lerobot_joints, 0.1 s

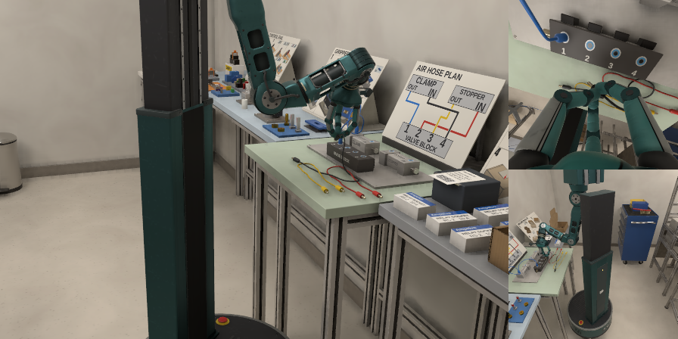R joints -35 7 109 51 -109 119, 276 258 108, -16 4 -99, 48 -87 -12, 2, tips 0 4 145, 10 6 151, -11 6 151. Torso joints 791. Base. Camera 760 -1366 535, -40 86 -31, 91 43 1
{"j1.pos": -34.7, "j2.pos": 7.1, "j3.pos": 109.4, "j4.pos": 51.0, "j5.pos": -108.8, "j6.pos": 118.6, "grip.pos": 1, "thumb_x.pos": 0.0, "thumb_y.pos": 3.9, "thumb_z.pos": 145.4, "index_x.pos": 10.3, "index_y.pos": 6.0, "index_z.pos": 151.3, "middle_x.pos": -10.6, "middle_y.pos": 6.1, "middle_z.pos": 151.5, "t1.pos": 791.1, "forward.pos": 0.0, "left.pos": 0.0, "turn_left.pos": 0.0}

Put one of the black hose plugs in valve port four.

{"j1.pos": -38.4, "j2.pos": 12.9, "j3.pos": 104.5, "j4.pos": 38.9, "j5.pos": -110.2, "j6.pos": 125.0, "grip.pos": 24, "thumb_x.pos": 0.0, "thumb_y.pos": 20.7, "thumb_z.pos": 131.8, "index_x.pos": -25.1, "index_y.pos": -14.7, "index_z.pos": 118.7, "middle_x.pos": 24.9, "middle_y.pos": -14.6, "middle_z.pos": 118.5, "t1.pos": 791.1, "forward.pos": 0.0, "left.pos": 0.0, "turn_left.pos": 0.0}
